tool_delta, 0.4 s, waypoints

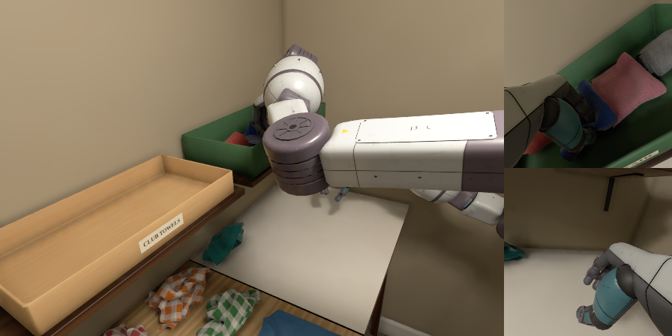R 275 614 1090, -38 90 -20, -61 -8 79, 44, tips 21 26 153, 30 90 155, 6 90 154. L 48 340 1036, 3 100 -2, 84 -4 -54, 10, tips 21 -43 153, 30 -73 154, 6 -73 154. Base. Camera 1518, -2 41 91, 100 5 0

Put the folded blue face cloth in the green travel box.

R500500500500500500501t500500500i500500500m500499500 L500501498500500500511t501504501i500495500m500497500 B500500500
